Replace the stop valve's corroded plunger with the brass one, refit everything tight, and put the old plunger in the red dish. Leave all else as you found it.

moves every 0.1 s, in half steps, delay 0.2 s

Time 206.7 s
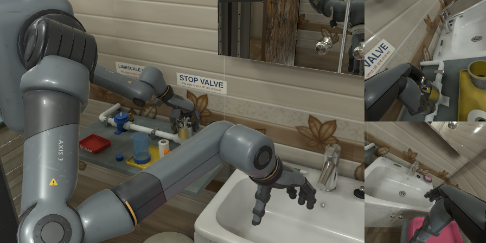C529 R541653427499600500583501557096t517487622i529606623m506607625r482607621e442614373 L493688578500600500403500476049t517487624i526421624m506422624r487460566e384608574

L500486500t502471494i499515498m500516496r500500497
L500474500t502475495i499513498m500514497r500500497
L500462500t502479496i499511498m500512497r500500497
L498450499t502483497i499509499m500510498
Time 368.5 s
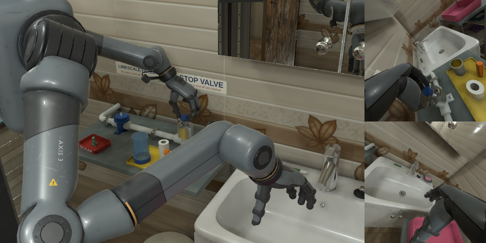C529 R541653427499600500583501556096t517487622i529606623m506607625r482607621e442614373 L493674578499600501405499530027t517475623i526430624m506433624r487458558e388595583

L502500501501404498500m500499500r500501505
L499500502501396498500r500500503
L499500502503392500500
L500502503503392500500
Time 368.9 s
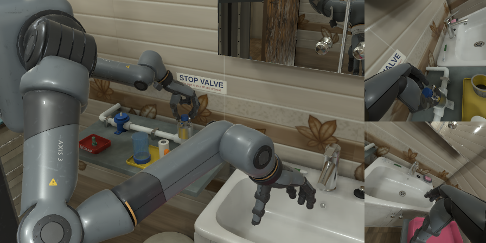C529 R541653427499600500583501556096t517487622i529606623m506607625r482607621e442614373 L493674578500600499407500463032t517478623i526429625m506429624r487460565e381610573

L500502503502392501500e569546429
L499502502502392501500
L500500500503394502500
L498502499500394503500e602504443
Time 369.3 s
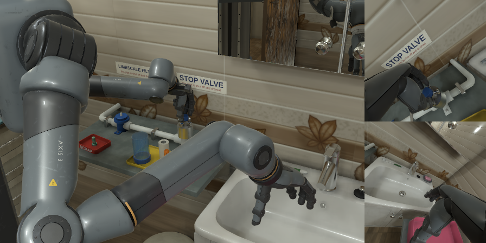C529 R541653427499600500583501556096t517487622i529606623m506607625r482607621e442614373 L493674578501600499463500407032t517478623i526429625m506429624r487460566e390624555

L497500498500394503500
L497500498500422503500
L498500496500466503500
L496500499500492503500
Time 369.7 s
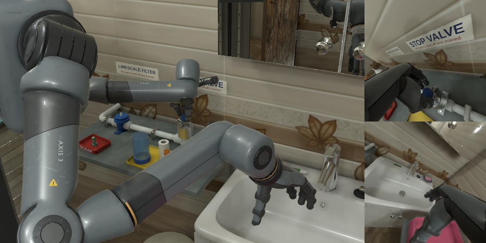C529 R541653427499600500583501556096t517487622i529606623m506607625r482607621e442614373 L493674578501600500543499410032t517478623i526429625m506429624r487460566e414625541

hold
hold
hold
L503500500t500497500i500504500m500503500
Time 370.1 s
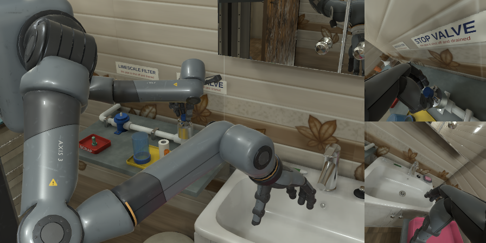C529 R541653427499600500583501556096t517487622i529606623m506607625r482607621e442614373 L492674578500600500546500411032t517478623i526429625m506429624r487460566e415625540

L503500500500502500500t500491500i499506500m500508500
Lt500495500m500504500
L499500502500502500500t500496500i499506499m500504500
L499500502500504500500t500501500i500502500m500499500
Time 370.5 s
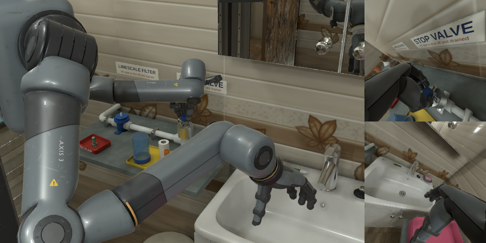C529 R541653427499600500583501557096t517487622i529606623m506607625r482607621e442614373 L493674578500600500546500411024t517473623i525433625m506434624r487460566e415625540

L498500499500508500500t501489497i500506498m500505498r500500499
L498500499500526500500t502481494i499509497m500508497r500500497
L500500500500548500500t501485496i499507498m500506498
L499500502500572500500t501485496i499509498m500506499r500500497e429508538
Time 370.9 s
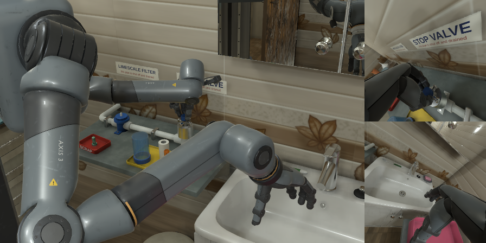C529 R541653427499600500583501557096t517487622i529606623m506607625r482607621e442614373 L493674578500600500540500408019t517471623i525436625m506436624r487460566e414625541

L499500502500592500500t501482495i499510497m500507498r500500497
L499500502500602500500t502479493i499512496m500509496
L502502501500604500500t502477492i499513496m500510496r500500497e412478566
L502500501499604502500t503474490i499515495m500511495r500500497
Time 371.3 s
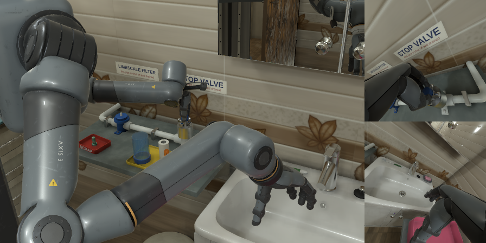C529 R541653427499600500582501557096t517487622i529606623m506607625r482607621e442614373 L493674578499600500482500402017t517470623i525437625m506437624r487460562e400627548

L502500501499604502500t503472489i499515495m500512495
L502500501498604499500t503473490m500511496r500499498e452436574
L502500501498604499500t503475491i499514495r500499498
L502500501497598500500t503476492i499513496m500510496
